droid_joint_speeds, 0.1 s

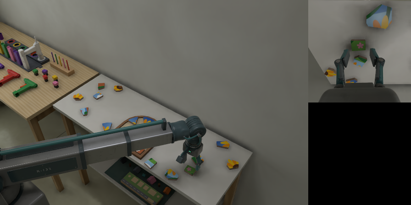R joints 34 87 143 143 0 -87 -36, 669 -414 47, 0 0 -100, -4 100 0, 57. Torso joints 603. Base. Camera -45 -809 1116, 57 48 -66, 63 -78 -2

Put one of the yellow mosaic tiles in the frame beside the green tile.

[0.01, 0.00, -0.001, -0.001, 0.00, 0.00, -0.01, 0.41, 0.000, 0.000, 0.000, 0.00]
